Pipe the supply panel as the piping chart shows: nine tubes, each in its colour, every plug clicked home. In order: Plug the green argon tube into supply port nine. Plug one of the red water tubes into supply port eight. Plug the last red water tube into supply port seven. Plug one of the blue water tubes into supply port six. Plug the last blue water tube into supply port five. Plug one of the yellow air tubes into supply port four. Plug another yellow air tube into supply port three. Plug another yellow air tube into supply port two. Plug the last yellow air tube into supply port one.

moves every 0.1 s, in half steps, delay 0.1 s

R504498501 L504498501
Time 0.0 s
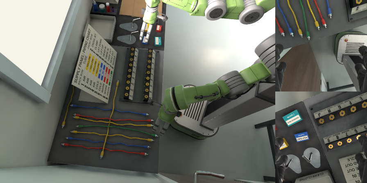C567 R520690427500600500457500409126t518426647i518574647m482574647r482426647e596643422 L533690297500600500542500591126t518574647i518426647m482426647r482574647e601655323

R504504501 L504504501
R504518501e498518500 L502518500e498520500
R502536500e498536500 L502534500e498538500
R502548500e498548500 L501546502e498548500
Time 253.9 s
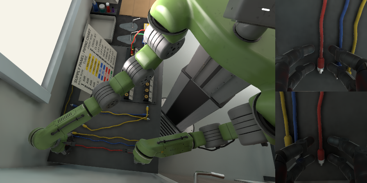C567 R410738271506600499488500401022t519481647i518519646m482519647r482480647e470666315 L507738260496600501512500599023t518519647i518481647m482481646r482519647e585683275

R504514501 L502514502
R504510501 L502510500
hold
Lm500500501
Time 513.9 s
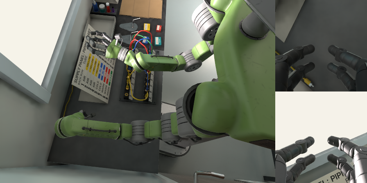C567 R445655378409485538533530589022t518481647i518519646m482519646r482481647e573690375 L430723299496595532546530416022t518519647i518481647m482481647r482519646e506691279

B516511508
hold
hold
hold
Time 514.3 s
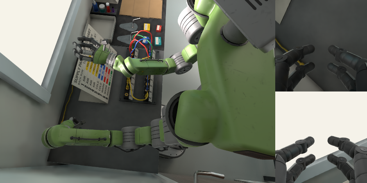C567 R435655371408484536530530590022t518481647i518519646m482519646r482481647e563690372 L422722291495595531548530418022t518519647i518481647m482481647r482519646e498691274

R499500502
hold
hold
hold
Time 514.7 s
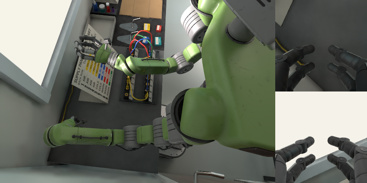C567 R436655372408484536530531590022t518481647i518519646m482519646r482481647e563690372 L423722292494595531548530418022t518519647i518481647m482481647r482519646e498691274

hold
hold
hold
R491498509499498497500 L500498504496510505500t500497500i500503500m500504500r500498500
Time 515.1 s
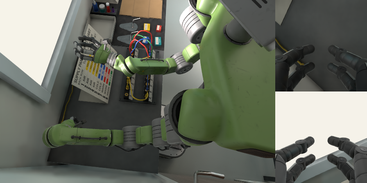C567 R436655372408484536530531590022t518481647i518519646m482519646r482481647e563690372 L423722292494595531548530418022t518519647i518481647m482481647r482519646e498691274

R482498516501496494500 L497498507491520509500t500494500i500505500m500506500r500495500
R480496522501494494500 L492498512490526513500
R481498522499494493500 L492500514489528515500t500496500i500505500m500504500r500495500
R486496522499496493500 L485500515486530516500t500497499i500503499m500504498r500497499
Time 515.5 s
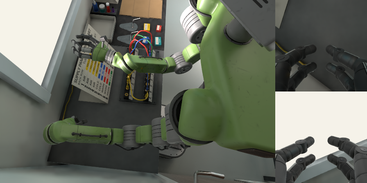C567 R432655375407487534529529591022t518481647i518519646m482519646r482481647e561689371 L422722293493596527536528411014t518514647i518485647m482486647r482516646e498691275

R491498520500496496500 L477502516485530515500t500492497i500511496m500513495r500489496
R496500520499496497500 L466504518485530515500t500498499i500502499m500503499r500498499
R499502517 L454508519485528513500t500495498i500508497m500507497r500493497
R502502516 L434510521484528512500t500504501i500496502m500494502r500503502
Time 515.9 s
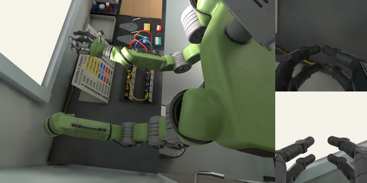C567 R430655379405491531527529592022t518481647i518519646m482519646r482481647e561687371 L416723296488597520513521403000t518508645i518492644m482494644r482509644e495691278

R502502514 L420512523484526511500
R503504512 L421508520486522507500t500504502
R503502508 L437506514489516506500
R505500504 L466500507493510506500m500499501
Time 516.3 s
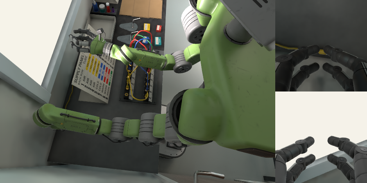C567 R429655382405491531527529592022t518481647i518519646m482519646r482481647e561687371 L401726300485598512494511401007t518512646i518489646m482489646r482511646e484685282

hold
L503498499
hold
hold
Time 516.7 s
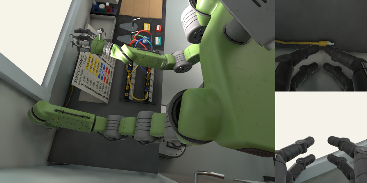C567 R430655383405491531527529592022t518481647i518519646m482519646r482481647e562687371 L396726301484598509489508401008t518512647i518488646m482488647r482511646e481683284

hold
hold
L502516501
L503534499500498500500
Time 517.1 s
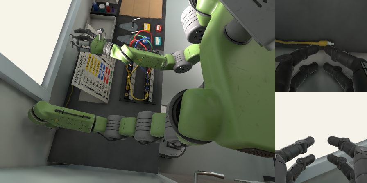C567 R430656383405491531527529592022t518481647i518519646m482519646r482481647e562687371 L396726301484598509489508401008t518512647i518488646m482488647r482511646e481683284

L503546499
L500544500
L502536501
L502524501
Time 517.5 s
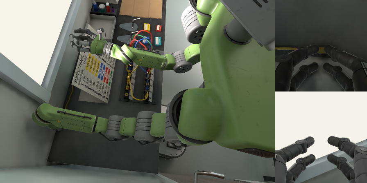C567 R430656383405491531527529592022t518481647i518519646m482519646r482481647e562687371 L396735301484598509490508401008t518512647i518488646m482488647r482511646e482684283

L503520499
L504514500
L511506500501500498500
L521504498500500496500
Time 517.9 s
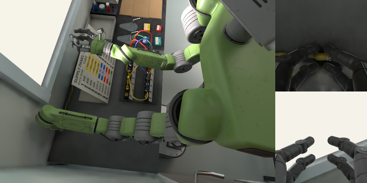C567 R430655383405491531527529592022t518481647i518519646m482519646r482481647e562687371 L396739301484598509490508401007t518512647i518488646m482488647r482511646e482685283

L528504497501500494500
L530502496501500494500
L532502497499500493500
L534504498499500493500t500502501
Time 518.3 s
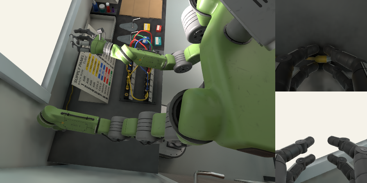C567 R430656383405491531527529592022t518481647i518519646m482519646r482481647e562687371 L400740300487599510490508401007t518511646i518488646m482488647r482511646e484687283

L535504496500502491500
L535504496500502491500
L533504495500500491500
L532504497500500491500t501502501
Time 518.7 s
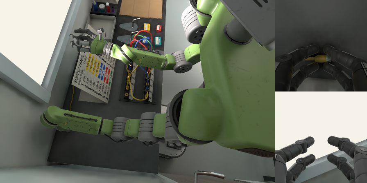C567 R430655383405491531527529592022t518481647i518519646m482519646r482481647e562687371 L407740300492599509490508401007t518511646i518488646m482488647r482511646e487688282

L528502497499500493500
L523500497498500495500t501503501
L516490498
L509478500
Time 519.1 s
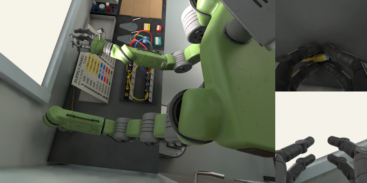C567 R430656383405491531527529592022t518481647i518519646m482519646r482481647e562687371 L412740299497600508490508401007t519512647i518488646m482488647r482511646e489690282

L502464501t499500500
L503460499t499499499
L503464499
L503474499t500499500
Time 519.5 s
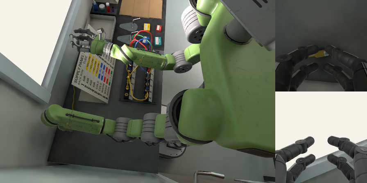C567 R430656383405491531527529592022t518481647i518519646m482519646r482481647e562687371 L413734299497600508490508401009t518513647i518488646m482488647r482511646e489689282

L500484500
hold
hold
hold
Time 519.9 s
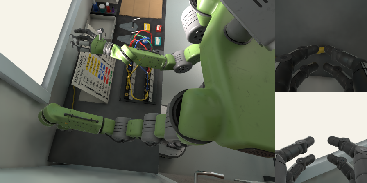C567 R430656383405491531527529592022t518481647i518519646m482519646r482481647e562687371 L413731299497600508491508401008t518512647i518488646m482488647r482511646e488688282

hold
hold
R503498499
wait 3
L501500503501490498500t500505500i500494501m500494500r500506501
L500502504501478498500t500507500i500493501m500493500r500508501
L500502504501468498500r500507500
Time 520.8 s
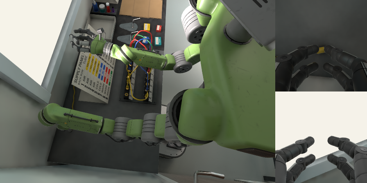C567 R430655382405491531527529592022t518481647i518519646m482519646r482481647e562687371 L413731299498600508493508401010t518513647i518487646m482487647r482512646e488688282

L500504504501462498500
L500502504499462497500
L500502504499462497500
L500500504501462498500i500499499
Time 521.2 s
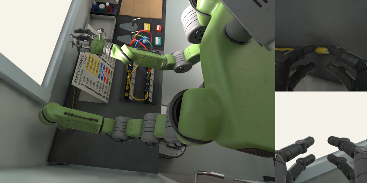C567 R430655382405491531527529592022t518481647i518519646m482519646r482481647e562687371 L412732300497600508518508402022t518519647i518482647m482481647r482519646e488687283

L500498504502462496500
L502496505500462496500e496500505
L503498503499462497500
L503498503501462498500
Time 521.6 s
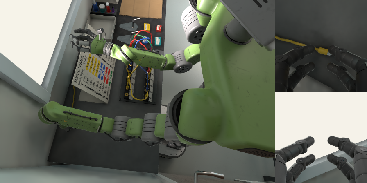C567 R430655382405491531527529592022t518481647i518519646m482519646r482481647e561687371 L412732301498600507545507411022t518519647i518481646m482481647r482519646e487687284

L503496503502462496500
L503498503500462496500
L503498503499462497500
L503498503501462498500
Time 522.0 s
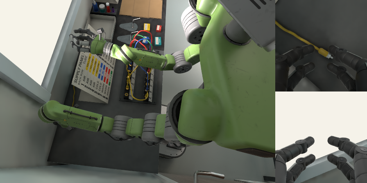C567 R430655382405491531527529592022t518481647i518519646m482519646r482481647e561687371 L412732302499600507568506427023t518519647i518481646m482481647r482519646e487686284

L503496503501462498500
L504496502501462498500
L503494503501462498500
L503496503501462498500
